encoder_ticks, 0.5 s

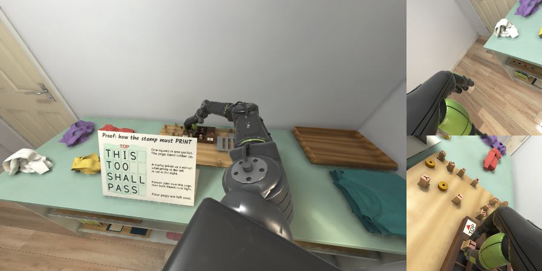R joints 62 74 -81 47 132 -50 -65, 466 -620 59, -1 0 -100, 95 33 -1, 3, tips 15 34 124, 16 59 126, 7 45 63, -10 43 56, -22 42 51. L joints 90 52 -56 101 69 -97 41, 525 267 374, 0 0 -100, -100 0 0, 96, tips 15 12 123, 21 -106 124, 4 -106 125, -13 -107 122, -28 -104 102. Torso joints 458. Base. Head -60 40. Camera 65 -75 616, 38 -66 -65, -87 -50 0
2750,2887,1125,2584,3553,1474,1306,3,15,34,124,16,59,126,7,45,63,-10,43,56,-22,42,51,3071,2640,1412,3191,2834,946,2509,96,15,12,123,21,-106,124,4,-106,125,-13,-107,122,-28,-104,102,458,0,0,2048,1362,2505

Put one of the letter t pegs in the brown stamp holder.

2751,2888,1124,2587,3551,1475,1308,11,15,28,124,15,64,126,7,44,66,-10,42,58,-22,42,51,3071,2640,1412,3191,2834,946,2509,96,15,12,123,21,-106,124,4,-106,125,-13,-107,122,-28,-104,102,458,0,0,2048,1364,2505
